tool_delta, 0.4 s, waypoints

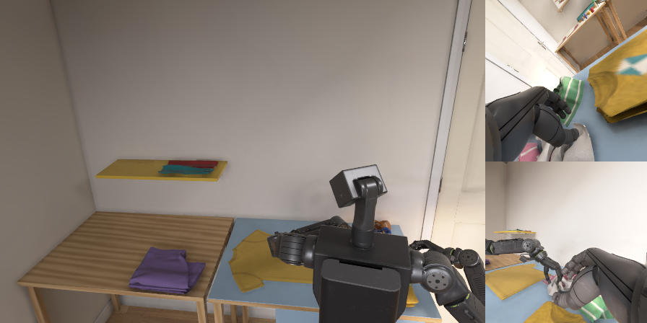R 645 886 1189, -75 60 27, -4 -45 89, 33, tips 13 16 104, 17 62 105, 3 62 105, -11 62 103, -23 64 92. L 507 1012 1386, 12 99 8, -97 13 -20, 27, tips 13 -20 104, 18 -59 105, 3 -59 105, -10 -59 102, -23 -61 91. Base. Camera 1906, -2 36 93, 100 5 0

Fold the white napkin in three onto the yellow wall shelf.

R500500500500500500501t500500500i500501500l500500500 L476469566486487513501t500500500i500501500m500500500r500500500l500500500 B500500500
